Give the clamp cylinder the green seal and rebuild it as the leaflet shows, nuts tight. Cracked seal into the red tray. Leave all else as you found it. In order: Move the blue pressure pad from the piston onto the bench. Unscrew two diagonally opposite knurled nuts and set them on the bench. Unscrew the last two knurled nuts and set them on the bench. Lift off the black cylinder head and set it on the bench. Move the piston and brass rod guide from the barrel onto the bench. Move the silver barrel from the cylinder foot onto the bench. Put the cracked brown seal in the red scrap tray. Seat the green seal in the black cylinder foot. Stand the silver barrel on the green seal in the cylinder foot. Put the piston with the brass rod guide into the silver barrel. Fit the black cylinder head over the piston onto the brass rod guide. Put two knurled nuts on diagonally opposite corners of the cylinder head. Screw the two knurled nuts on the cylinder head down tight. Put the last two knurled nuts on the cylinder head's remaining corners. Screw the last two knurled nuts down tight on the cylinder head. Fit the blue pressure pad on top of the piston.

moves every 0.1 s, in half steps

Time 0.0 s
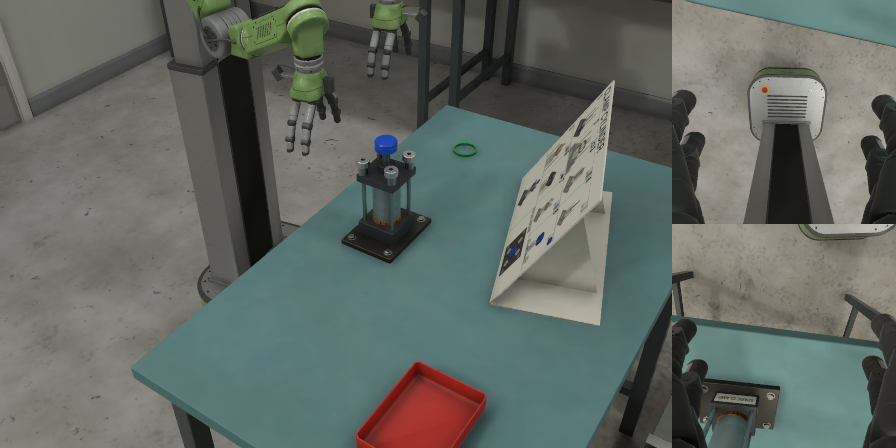C537 R477698593500600500545500589126t518426647i518574647m482574647r482426647e427661647 L521690662500600500455500410126t518574647i518426647m482426647r482574647e480651722

R498498501 L498498501
B500497499
B501490497
B502481494
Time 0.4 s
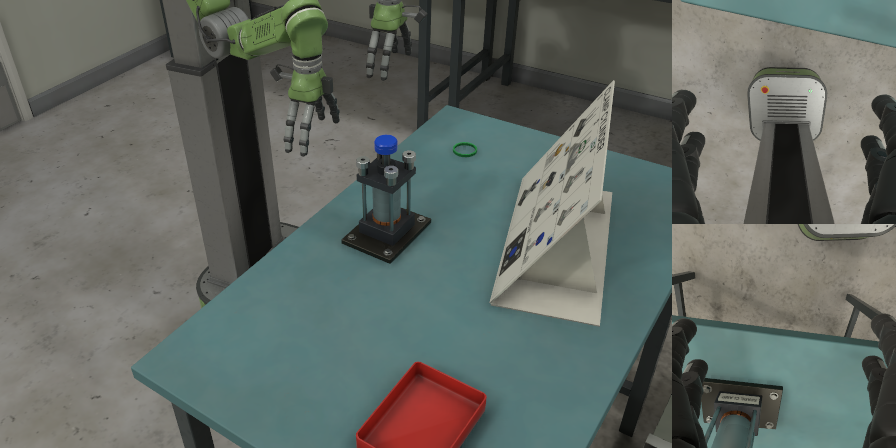C537 R476697592500600500545500589126t518426647i518574647m482574647r482426647e426661645 L521690661500600500455500411126t518574647i518426647m482426647r482574647e480651720

B503471491
B503462488
B503454486
B504448484
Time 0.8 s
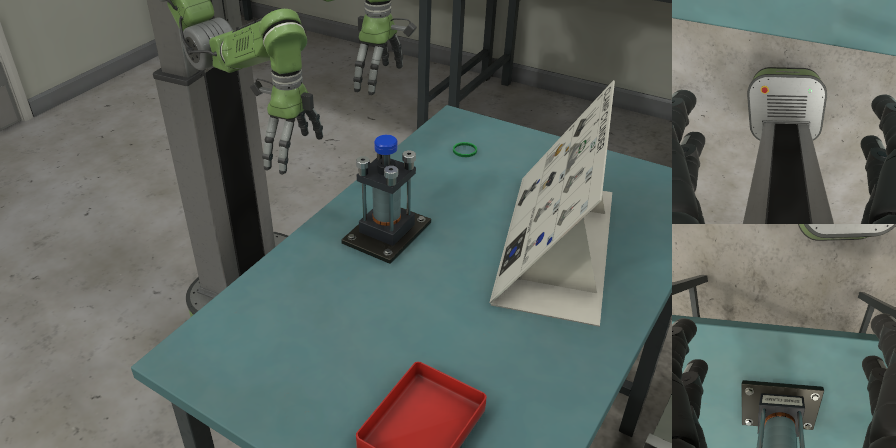C537 R466697576500600500548500588126t518426647i518574647m482574647r482426647e419661631 L514690643500600500452500412126t518574647i518426647m482426647r482574647e475650705

B505444483
B505441482
B504440482
B504440482
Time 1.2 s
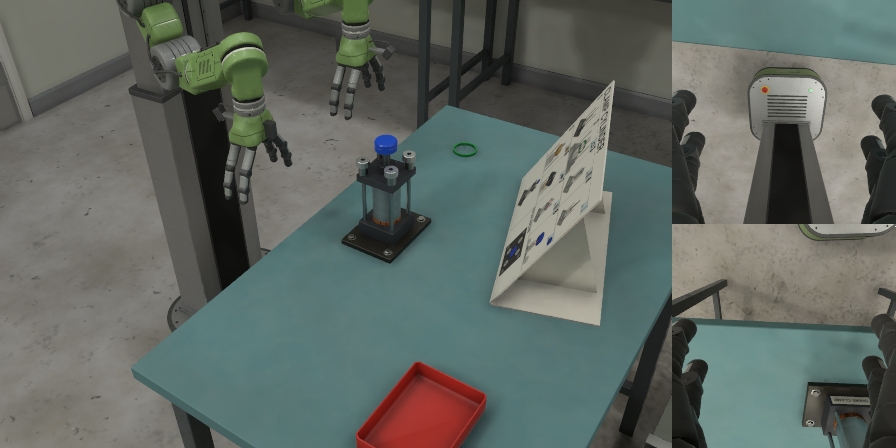C537 R450697551500600500553500585126t518426647i518574647m482574647r482426647e406661609 L501690616500600500448500415126t518574647i518426647m482426647r482574647e465651680

B504442482
B504447483
B504452485
B504459488
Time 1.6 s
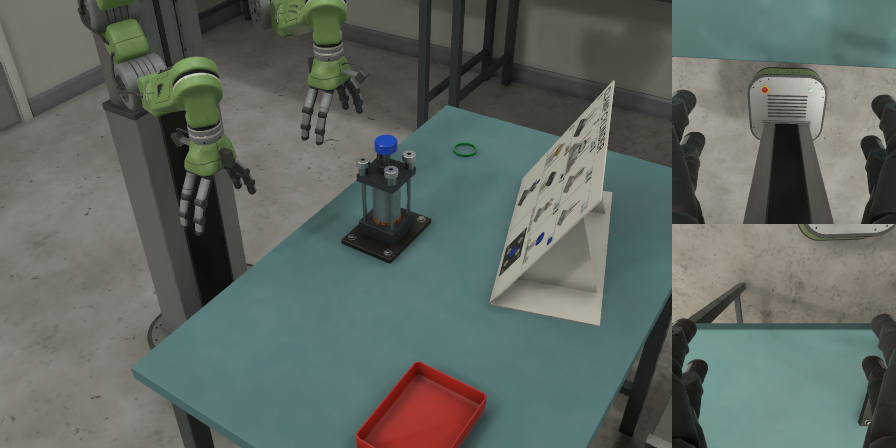C537 R432698527500600500557500582126t518426647i518574647m482574647r482426647e392661589 L486690588500600501443500418126t518574647i518426647m482426647r482574647e455650657

L503500507 B503468490
B502477493
B501487496
hold
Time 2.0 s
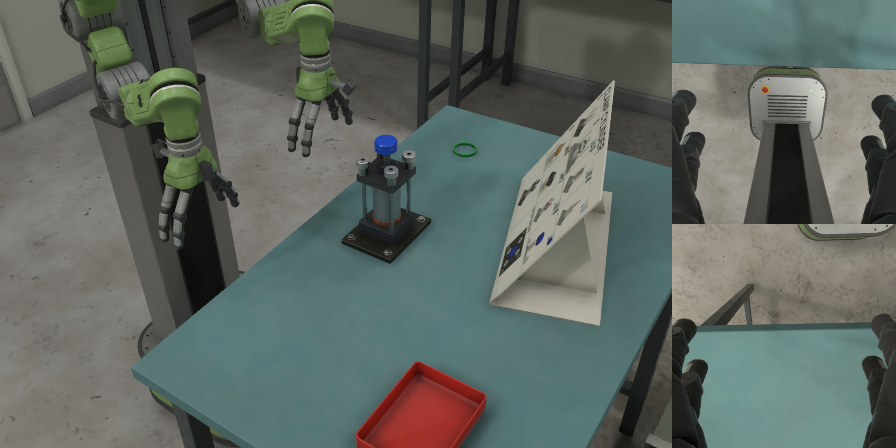C537 R425698519500600500559500581126t518426647i518574647m482574647r482426647e386661580 L481690579500600500442500419126t518574647i518426647m482426647r482574647e450651646

hold
hold
hold
hold
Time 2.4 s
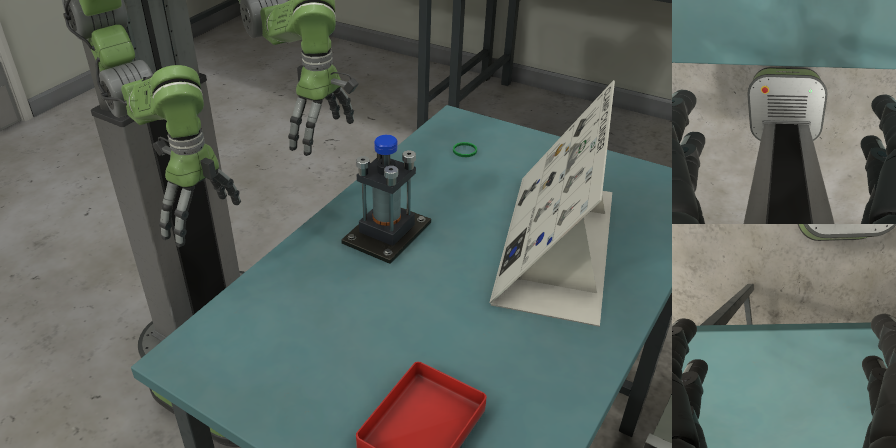C537 R426697520500600500559500581126t518426647i518574647m482574647r482426647e386661580 L482690580500600500442500419126t518574647i518426647m482426647r482574647e450651646

hold
R497500500
hold
hold
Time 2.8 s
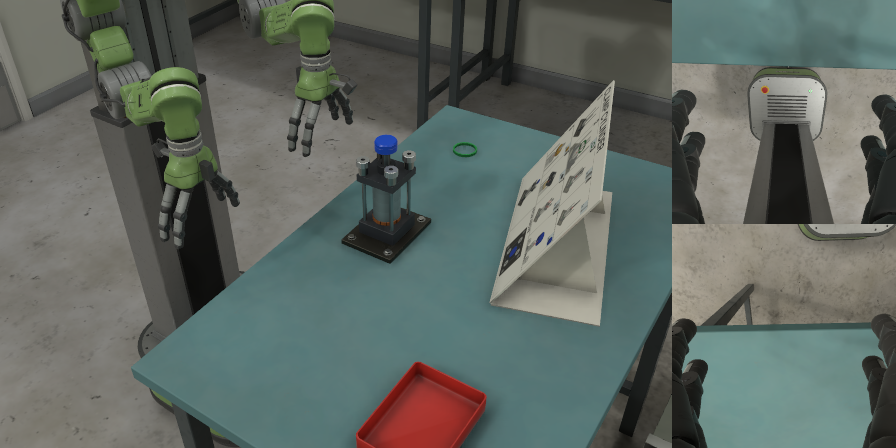C537 R426698519500600500559500581126t518426647i518574647m482574647r482426647e386661580 L481690579500600500442500419126t518574647i518426647m482426647r482574647e450651646

R515496506501504492500t500502500i500499500m500499500r500501500 L513494513500490500500t500498500i500502500m500502500r500498500
R534494504505508481500t500507500i500493500m500493500r500507500 L529488520500480500500t500493500i500507500m500507500r500493500
R558490502511516466500t500512500i500488500m500488500r500512500 L545480528500468500500t500488500i500512500m500512500r500488500
R580486500515522455500t500511500i500489500m500489500r500511500 L559476535500458500500t500489500i500511500m500511500r500489500
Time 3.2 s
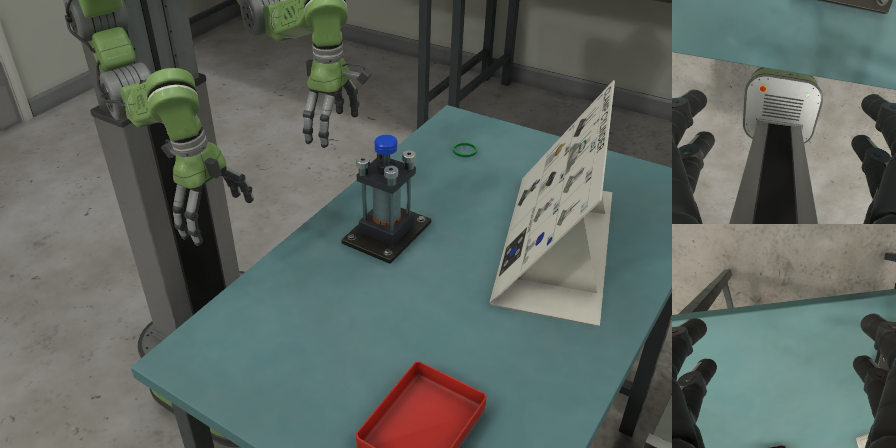C537 R436696520518598505564485575111t518436647i518564647m482564647r482436647e386661579 L489687584499600500457500410112t518564647i518436647m482436647r482564647e451649647

R596478498517526445500t500508499i500490499m500490499r500510499 L566474537500452500500t500492500i500511500m500511500r500489500
R602472495516528441500t500505500i500489500m500489500r500511500 L569472535502450499500t500494500i500511500m500511500r500489500
R601464491518528439500t500505500i500489500m500489500r500511500 L573472526502448499500t500495500i500511500m500511500r500489500
R598458485518528439500t500506500i500488500m500488500r500512500 L575474517500448497500t500495500i500511500m500511500r500489500
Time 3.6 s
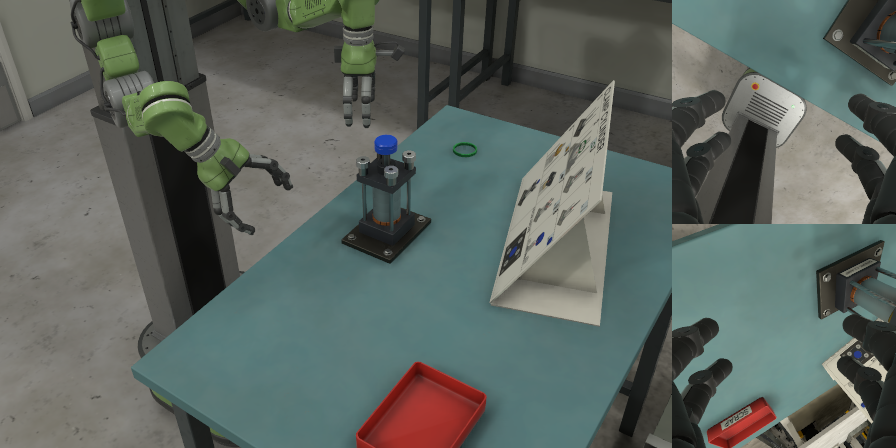C537 R458690518557582509564449558090t518444647i518551647m482551647r482449647e388664576 L504681590499600500493500400090t518555647i518449647m482449647r482551647e456646645

R596454479518532439500t500507500i500489500m500489500r500511500 L577476503500452497500t500493500i500511500m500511500r500489500
R594448476517534438500t500508500i500489500m500489500r500511500 L575480491500456500500t500492500i500511500m500511500r500489500
R586444472518534437500t500508500i500495500m500495500r500505500 L575480478499458498500t500491500i500504500m500504500r500496500
R579442467520536438500t500509500i500496500m500496500r500504500 L571482471500460497500t500491500i500505500m500505500r500495500e556480458
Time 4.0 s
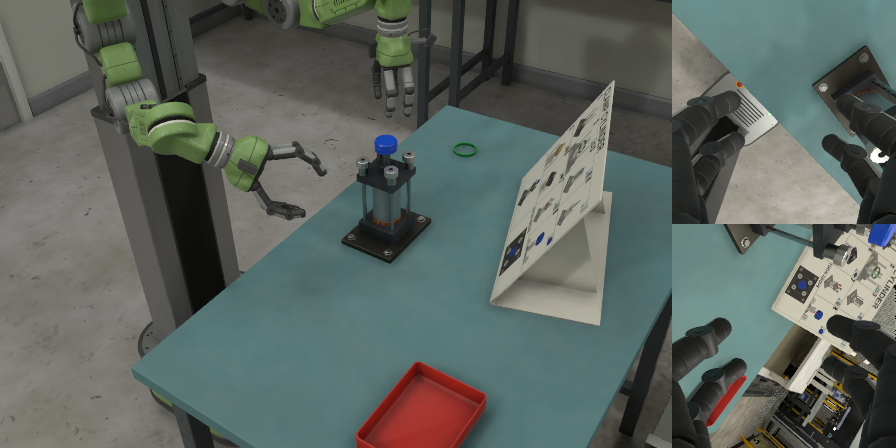C537 R479678512587549501546418535069t518454647i518540647m482540647r482460647e388668576 L520677587499600500526500403070t518545647i518459647m482459647r482541647e467643638

R569442465519538441500t500509500e498512507 L569484465500462497500t500491500i500503500m500503500r500497500e556476455
R560440462521540440500t500503500i500490499m500490499r500510499e494510512 L568486461499462498500t500498500i500510499m500510499r500490499e556474455
R547442460522540441500t500514497i500474494m500474494r500526494e493504511 L566484460497464497500t500486497i500526494m500526494r500474494e556474458
R539446459525542444500t500503500i500498500m500498500r500502500e496500508 L564486461497464497500t500496499i500504499m500504499r500496499e553472460
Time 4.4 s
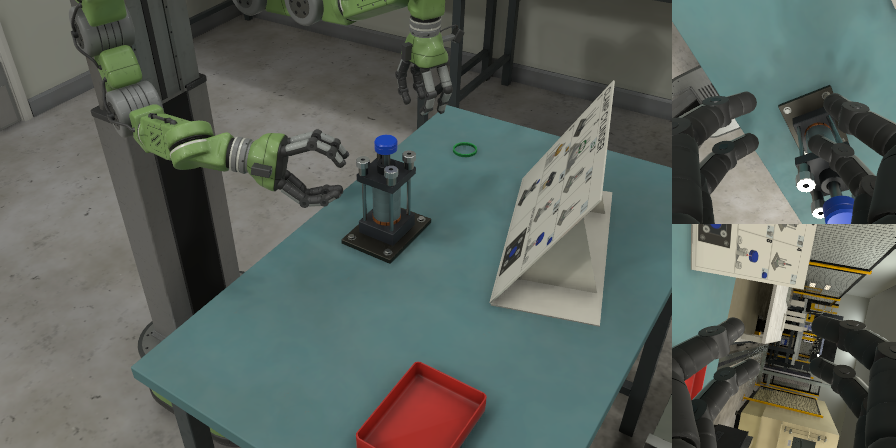C537 R492665502597512479514402512041t518467645i518524644m482524644r482476644e387671578 L535675579499600501552501414041t518533646i518477644m482477644r482523644e479636628

R529446456524544447500t500499500i500509501m500509501r500491501 L552488469497470497500t500501500i500491501m500491501r500509501e543474468
R522452457526544449500t500495501e500508503 L535492477497480497500e530480476
R512458457526546449500 L516494487499490498500
R502460458527548450500
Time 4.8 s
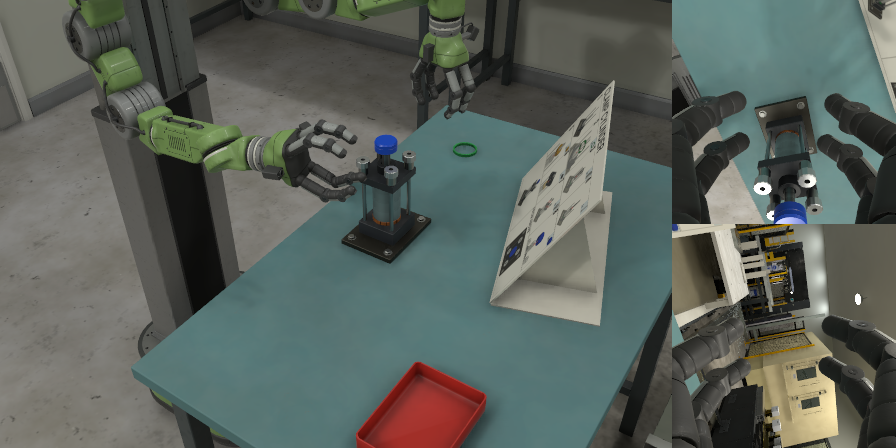C537 R496654491585484449478403494058t518463646i518537646m482537646r482463646e388671578 L542673574499600500563501422059t518538646i518463646m482463646r482537646e486631623

R492464461525550452500 L498500501
R486468463525552454500e527498486 Le502504499
R479476468529550456500
R474482474532548457500
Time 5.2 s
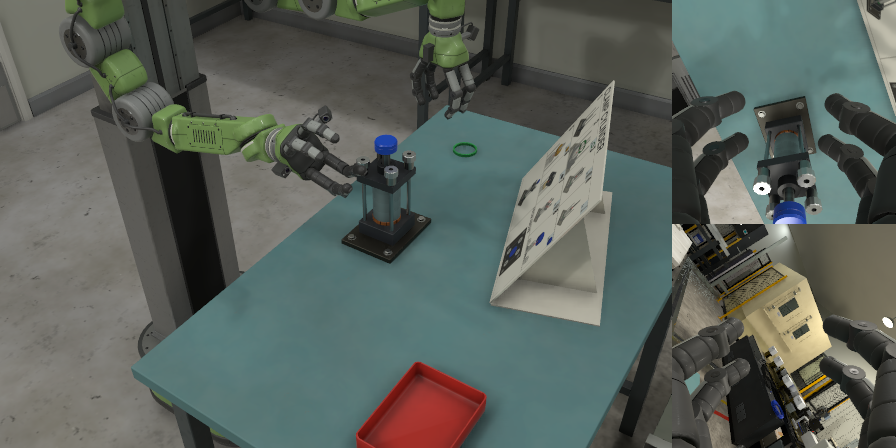C537 R492648482554475420445417489058t518463646i518537646m482537646r482463646e392671575 L542673574500600500563500422059t518538646i518463646m482463646r482537646e486631623

R471498480537544457500
R472504487542540456500 L497498503
R471512493546538458500
R475518497549536458500
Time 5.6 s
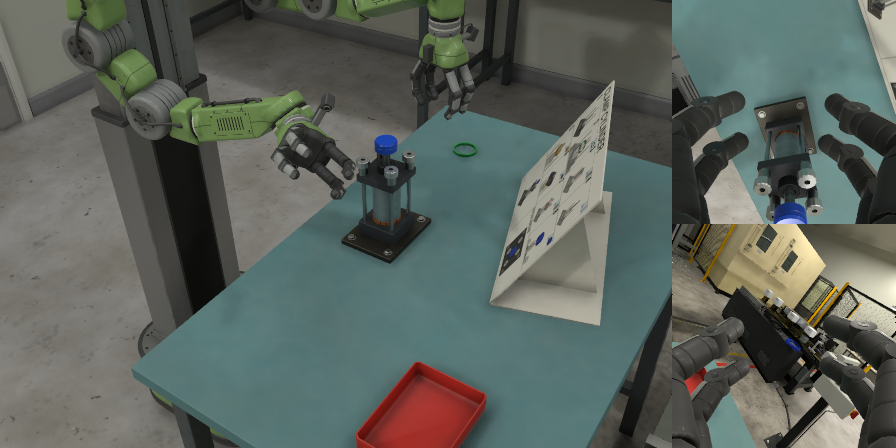C537 R485650479522490403419442487058t518463646i518537646m482537646r482463646e400669572 L542673574500600500563500422059t518538646i518463646m482463646r482537646e486632623

R477524503550534460500
R480528511553532460500
R485530517553532460500
R489530522554530462500
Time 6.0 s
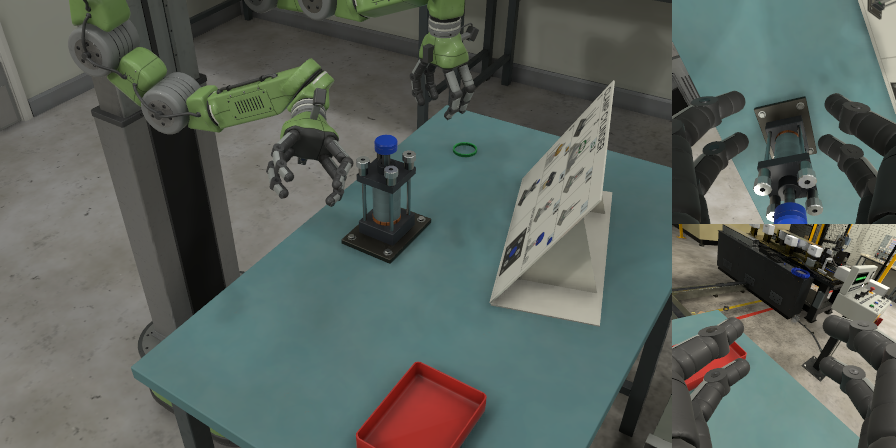C537 R481657481502523403404473492058t518463646i518537646m482537646r482463646e409664570 L542673574500600500563500422059t518538646i518463646m482463646r482537646e486632623

R494532528554530462500
R498530535554530462500
R503530542552528463500
R504528550551526464500
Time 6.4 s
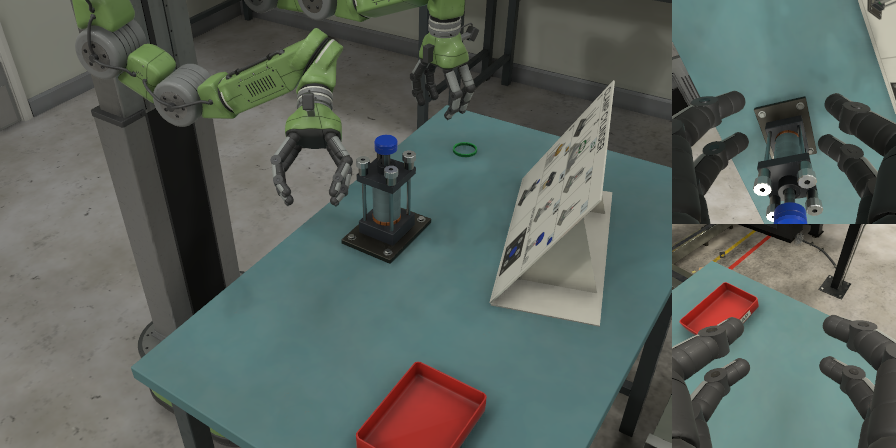C537 R481665489495558419400501507058t518463646i518537646m482537646r482463646e417659567 L542673574500600500563500422059t518538646i518463646m482463646r482537646e486632623

R505528567551526467500
R505530583549528468500
R506524590547528470500
R506518587549528471500
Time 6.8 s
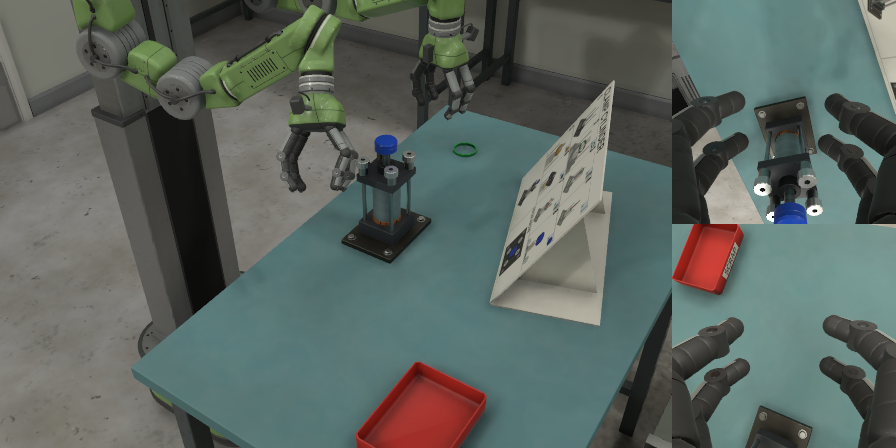C537 R483672507498583444406518530058t518463646i518537646m482537646r482463646e419655567 L542673574500600500563500422059t518538646i518463646m482463646r482537646e486632623

R506510575551530471500
R507504556554534475500
R506500536552540484500
R502498519549546494500
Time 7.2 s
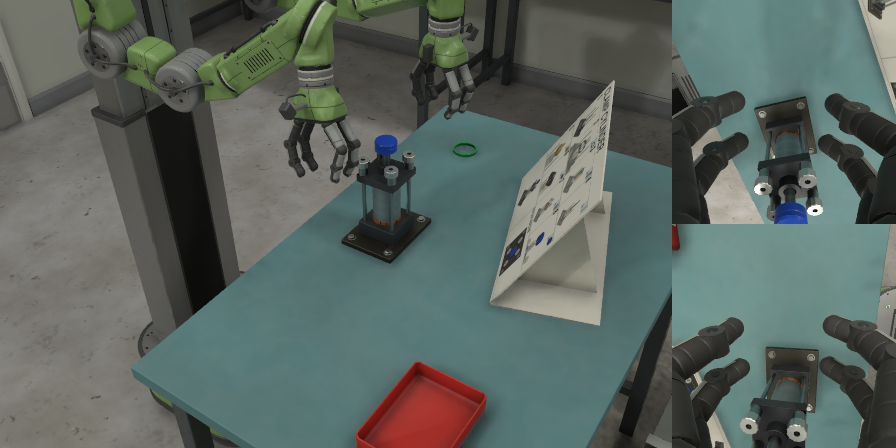C537 R485673519502598478422515560058t518463646i518537646m482537646r482463646e421649563 L542673574500600500563500422059t518538646i518463646m482463646r482537646e486632623

R499496511544546498500
R498496510537538498500
R495498507523522500500
hold
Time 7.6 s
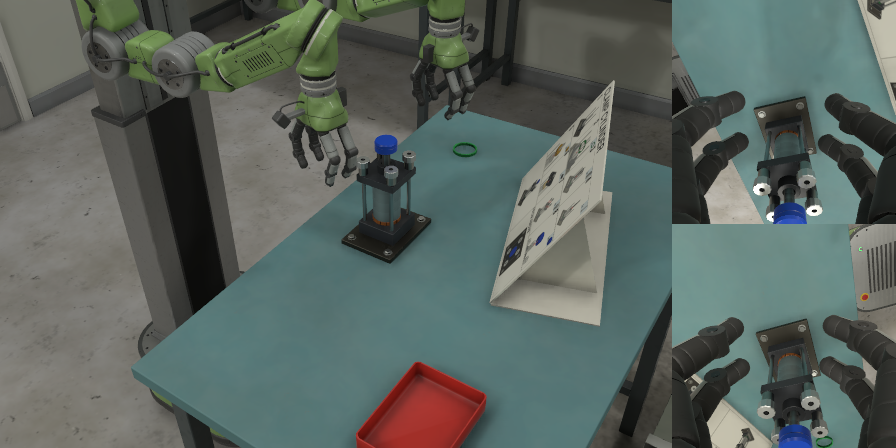C537 R485673520500600500438500578058t518463646i518537646m482537646r482463646e423638558 L542673574500600500563500422059t518538646i518463646m482463646r482537646e486632623

hold
R500498503
hold
hold
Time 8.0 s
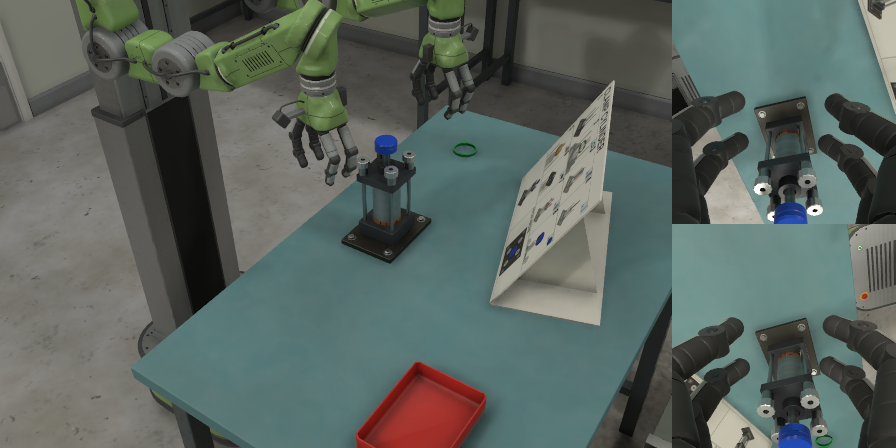C537 R485673521500600500437500578058t518463646i518537646m482537646r482463646e423638558 L542673574500600500563500422059t518538646i518463646m482463646r482537646e486632623

hold
R496498501
hold
R497498503
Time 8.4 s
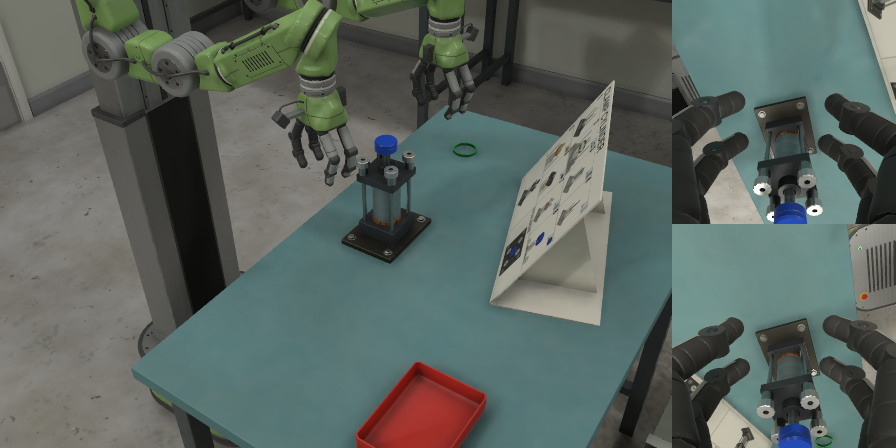C537 R485673521500600500437500578058t518463646i518537646m482537646r482463646e422638558 L542673574500600500563500422059t518538646i518463646m482463646r482537646e486632623

L497498503
hold
L492498496
L482496487
L467494472
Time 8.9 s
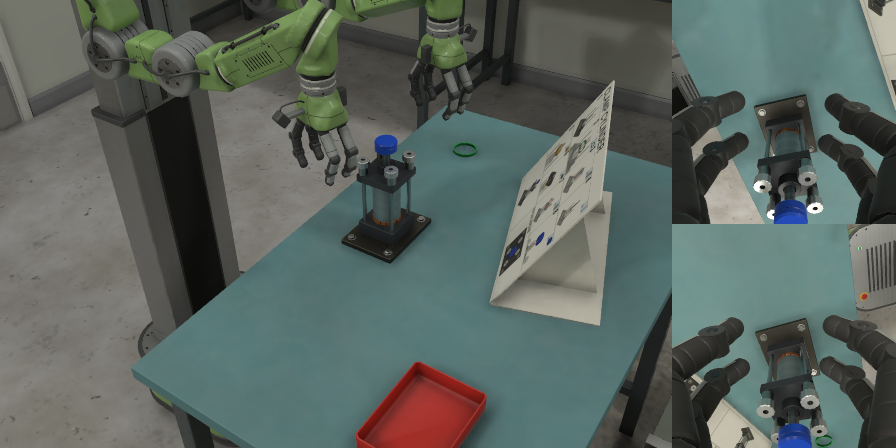C537 R485673521500600500437500578058t518463646i518537646m482537646r482463646e423638558 L541673573500600500562500422059t518538646i518463646m482463646r482537646e485632622

L449492456
L434490443
L426490434
L424490430
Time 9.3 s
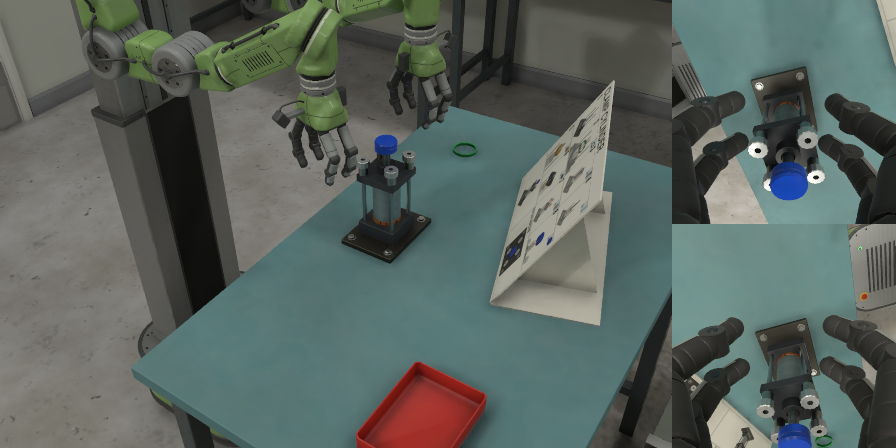C537 R485673521500600500437500578058t518463646i518537646m482537646r482463646e423638558 L530672563500600500563500422059t518538646i518463646m482463646r482537646e480631617

L422490432
L432500441
L451520458499500498500
L471534477t500494500i500505500m500505500r500495500
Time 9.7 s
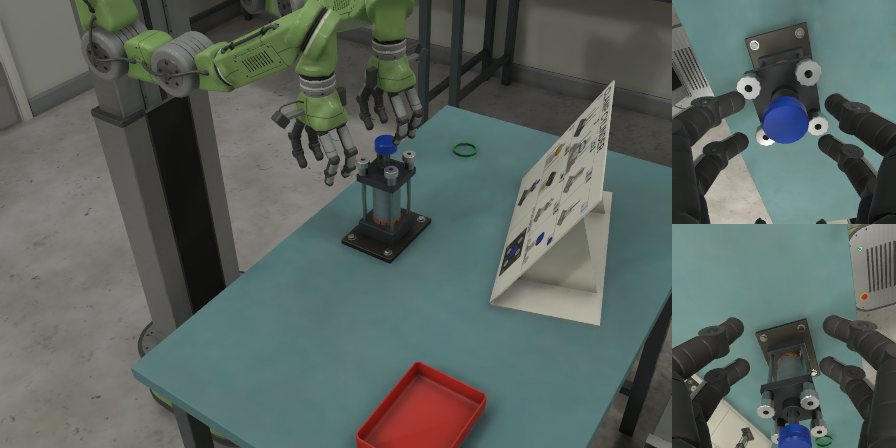C537 R484673520500600500437500578058t518463646i518537646m482537646r482463646e423638558 L514673548501600501563500422059t518538646i518463646m482463646r482537646e474632611

R498498504 L488536494t500489500i500511500m500511500r500489500
L497526503498500501500t500488500i500512500m500512500r500488500
Lt500488500i500512500m500512500r500488500
L500502503t500488500i500512500m500512500r500488500
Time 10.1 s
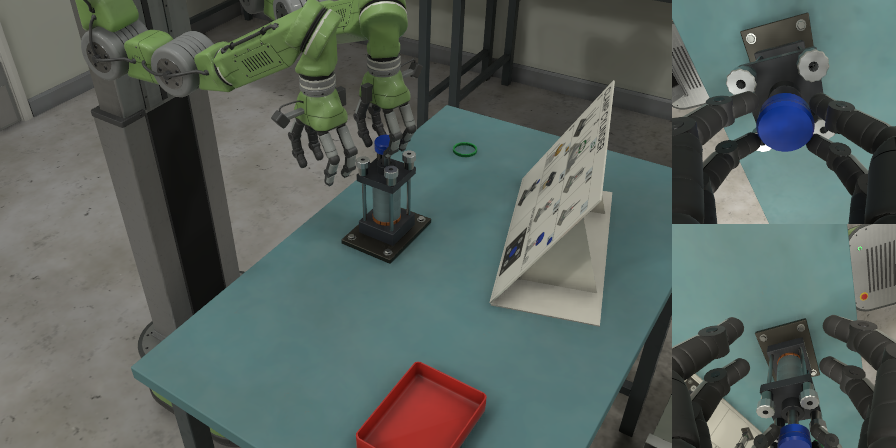C537 R484673521500600500437500578058t518463646i518537646m482537646r482463646e422638558 L513678547500600500563500422034t518525647i518475646m482475646r482525646e474636611

Lt500495500i500505500m500505500r500495500
Lt500496498i500506498m500506498r500494498
Lt500490495i500515494m500515494r500486494
Lt500486493i500520491m500520491r500481491
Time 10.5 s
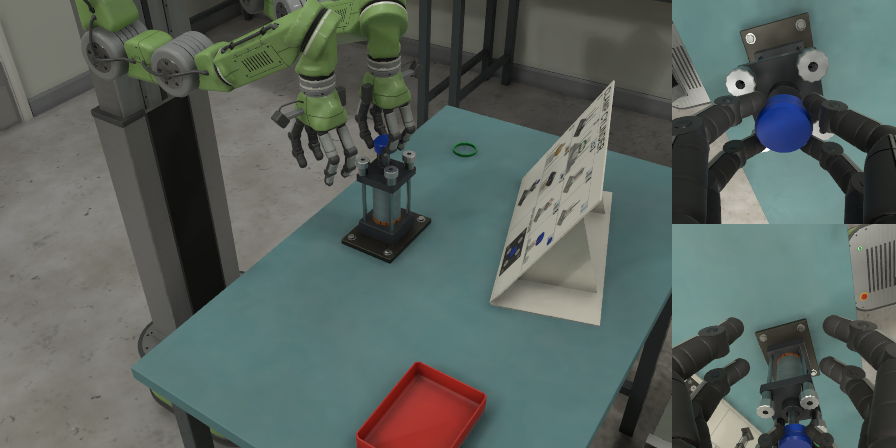C537 R484673521500600500437500578058t518463646i518537646m482537646r482463646e422638558 L513678547500600500563500422027t519521647i518479646m482479646r482520646e474637611

Lr500482492
Lt500488495m500517493r500483493
Li500518493
hold
L498492504
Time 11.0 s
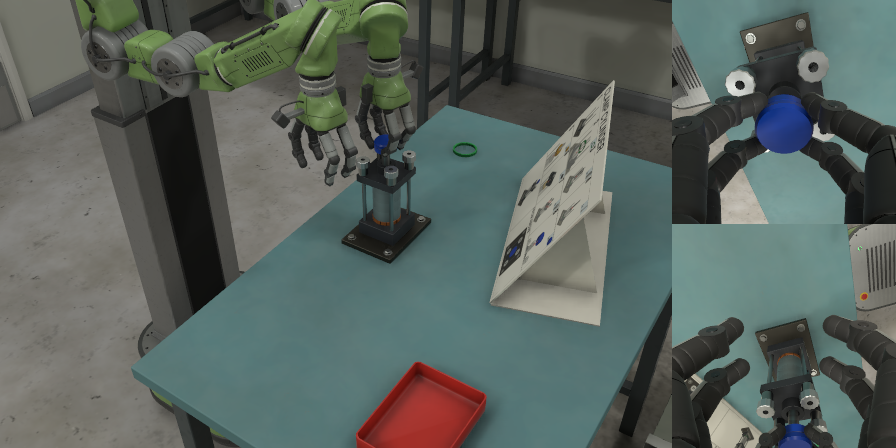C537 R484673521500600500437500578058t518463646i518537646m482537646r482463646e422638558 L513679547500600500563500422024t519520645i518480645m482481645r482519645e474637611

hold
hold
hold
hold
L497488503
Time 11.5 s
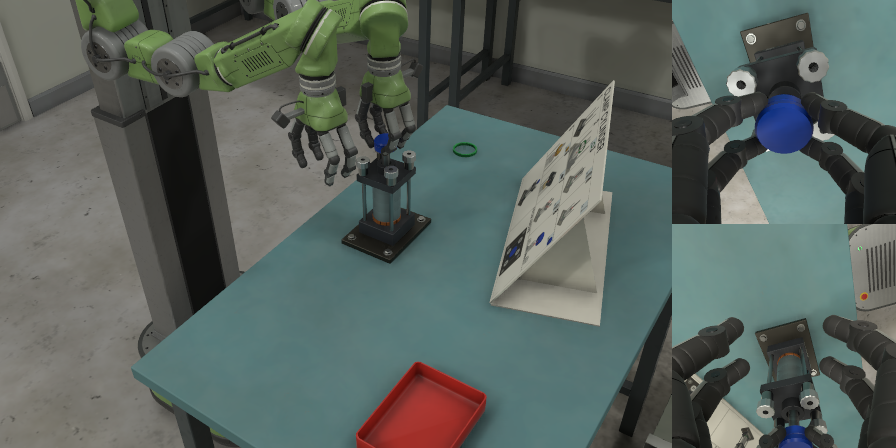C537 R484673521500600500437500578058t518463646i518537646m482537646r482463646e422638558 L513678547500600500563500422024t519520645i518480645m482481645r482519645e474636611

L497476503
L497460503
L498444504t499487495i500519492m500518492r500481492
L501424504t499485494i500523490m500521491r500478491
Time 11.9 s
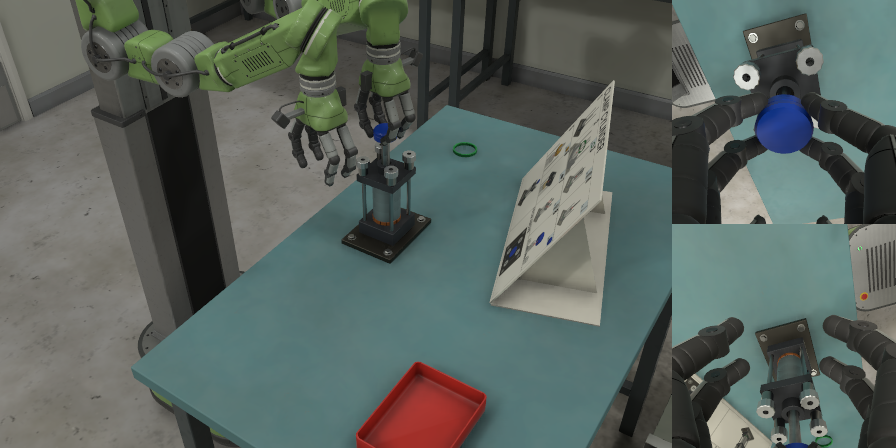C537 R484673521500600500437500578058t518463646i518537646m482537646r482463646e422638558 L513671547500600500563500422023t519520645i518480645m482481645r482519645e474632610

L506414511t499483493i501526488m501524489r501475489
L524434542t499482492i501527487m501525488r501474488
L543466576m500526488
L556502596i500526488
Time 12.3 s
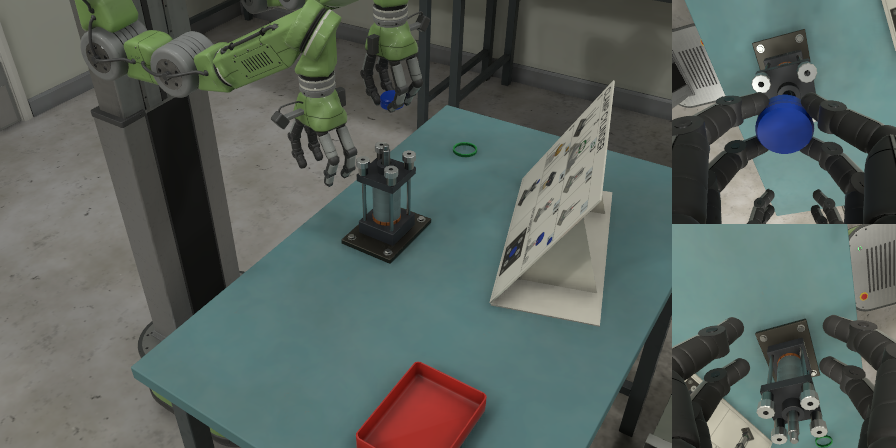C537 R484673520500600500437500578058t518463646i518537646m482537646r482463646e422638558 L518658555501600499563499422022t519519645i518481645m482482645r482519645e475622615

L560522598
L556546589
L547566575
L536586558t499485494i500522490m500522491r500477490
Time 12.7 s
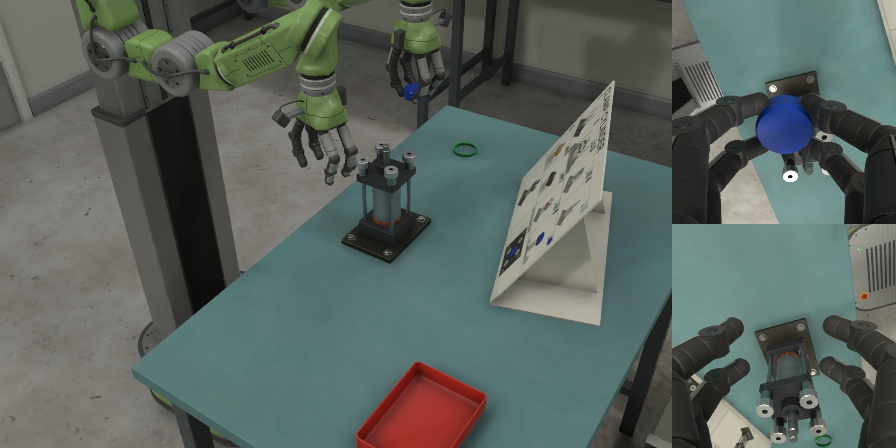C537 R485673521500600500437500578058t518463646i518537646m482537646r482463646e423638558 L530667573500600499563500422022t519519645i518481645m482482645r482519645e478629625

L526598546t499489496i500517494m500516494r500483493
L520606538t499488496i500518493m500518493r500481492
L519606536t499485494i500522491m500521491r500478490
L519606536t499483492i500525488m500524489r500475488
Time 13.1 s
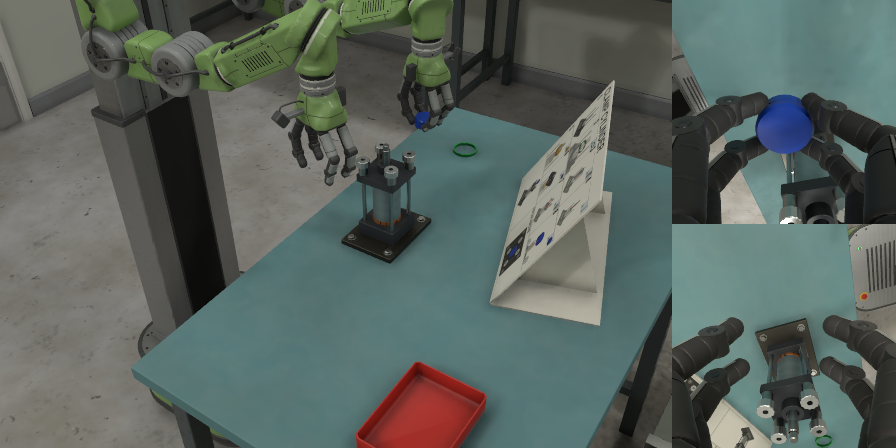C537 R484673521500600500437500578058t518463646i518537646m482537646r482463646e422638558 L536688581500600500563500422023t519520645i518481645m482482645r482519645e478643630

L519606536t499482492i500526487m500525488r500473487
L519606533i500526488r500474488
L519604533
L517594530
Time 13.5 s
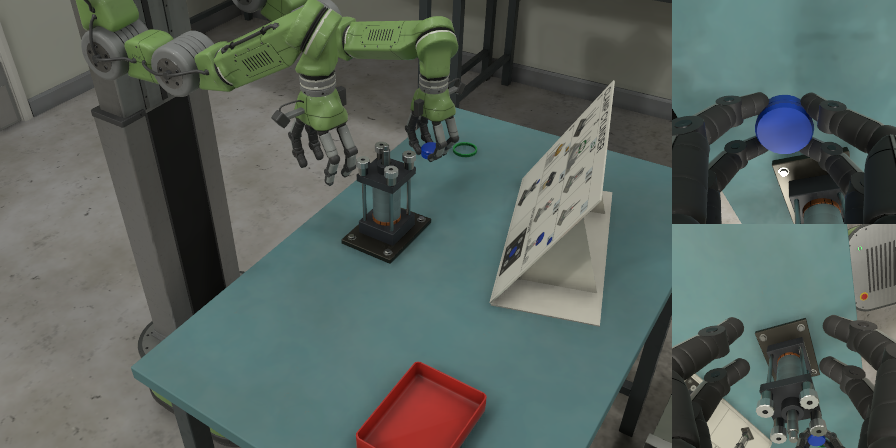C537 R485673521500600500437500578058t518463646i518537646m482537646r482463646e422638558 L540712589499600500563501422022t519519645i518481645m482482645r482519645e478654634

L514580524
L507560515
L503540507
L501530504
